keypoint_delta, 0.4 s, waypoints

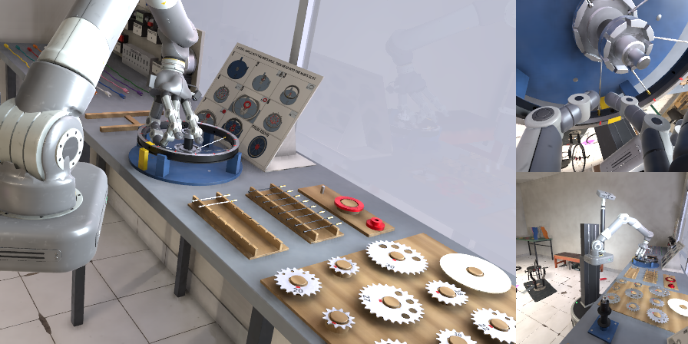R -176 482 1312, -1 90 -43, 64 -33 -70, 6, tips 0 -15 176, 30 119 162, 0 14 178, -30 118 163. Base. Camera 552, 6 38 92, 99 -15 0

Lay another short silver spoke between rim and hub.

R525434455502509526507510517t500501500i500505495m500500500r500506494 B500500500
